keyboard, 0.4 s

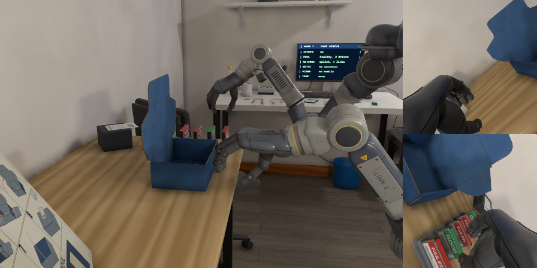R 70 285 1324, -13 95 30, -97 -6 -24, 38, tips 15 20 125, 21 74 125, 4 73 125, -13 74 121, -27 76 109. L 63 286 719, -50 84 18, 79 53 -29, 38, tips 15 -20 125, 21 -73 125, 4 -73 125, -12 -74 122, -27 -76 109. Base. Camera 1238, 0 27 96, 100 1 0

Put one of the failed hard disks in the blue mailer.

R> d11 f42 w14 k3 e19 l2 x1
